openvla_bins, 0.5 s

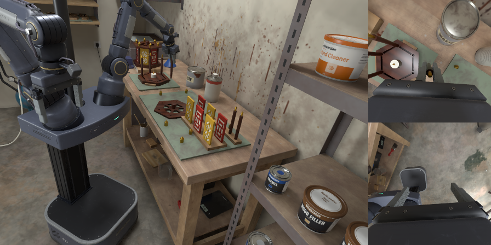R -355 -36 694, -10 85 51, -46 42 -79, 110. L -77 -415 1608, 12 68 72, 79 38 -49, 15. Base. Camera 1546, 10 -85 -51

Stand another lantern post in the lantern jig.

128 128 128 128 128 128 255 97 106 176 131 103 113 0 128 128 128
